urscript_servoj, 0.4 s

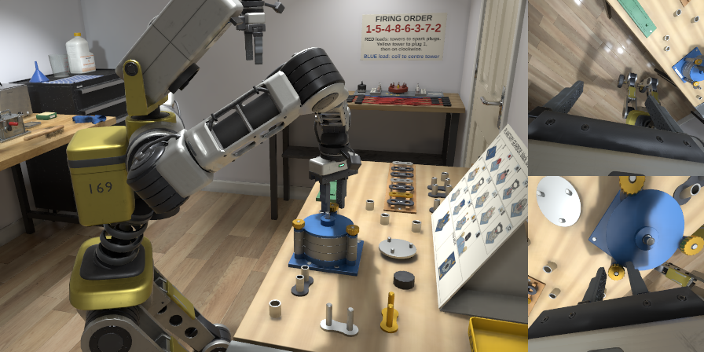R joints 124 12 -128 95 -55 62 132, 434 -44 921, 0 0 -100, -93 -36 0, 36. L joints -10 133 42 84 134 -115 24, 339 340 1229, 0 0 -100, 0 -100 0, 110. Torso joints 342. Base. Camera 54 -972 1366, 21 91 -35, 97 -24 -3
servoj([2.1710, 0.2119, -2.2284, 1.6644, -0.9587, 1.0886, 2.3047]) # right
rq_move(171) # right
servoj([-0.1702, 2.3173, 0.7319, 1.4628, 2.3363, -2.0116, 0.4255]) # left
rq_move(0) # left
set_torso([0.342])
set_base([0.000, 0.000, 0.0000])

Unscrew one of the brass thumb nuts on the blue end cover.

servoj([2.1697, 0.2130, -2.2269, 1.6641, -0.9604, 1.0899, 2.2984]) # right
rq_move(254) # right
